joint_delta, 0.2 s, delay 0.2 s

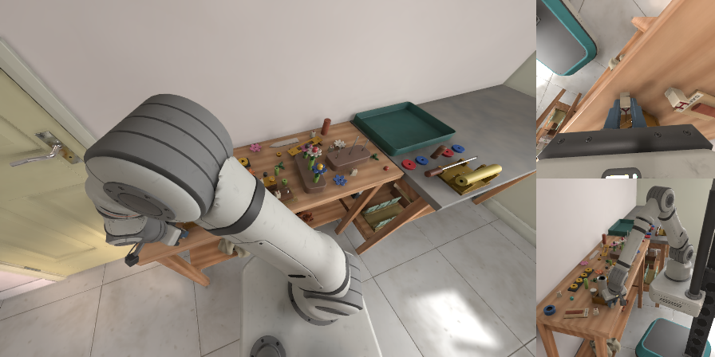R joints -74 31 114 -29 43 -55, 261 427 27, 30 -16 -94, 47 88 0, 16. Torso joints 443. Base. Camera -2 145 647, 61 -4 -79, -7 -100 0

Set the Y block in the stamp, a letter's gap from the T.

R504431483538577451494
